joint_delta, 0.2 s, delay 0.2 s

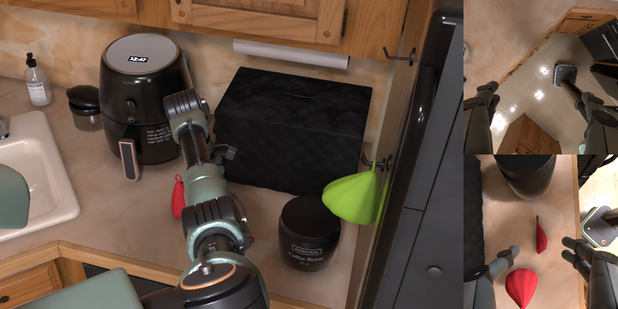R joints 52 21 47 -3 -108 -153, 583 -483 154, -21 -21 -96, -71 71 0, 66, tips 0 -43 146, 12 41 146, -12 41 146. L joints 16 138 83 136 -110 85, 323 497 648, 0 0 -100, 0 -100 0, 126, tips 0 75 145, 12 -74 147, -12 -74 147. Torso joints 880. Camera -225 -90 1027, 68 -36 -64, -47 -88 0

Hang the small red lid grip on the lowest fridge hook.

R500500498500502500501t500500500i500500500m500500500 L501499502499501501500 T457
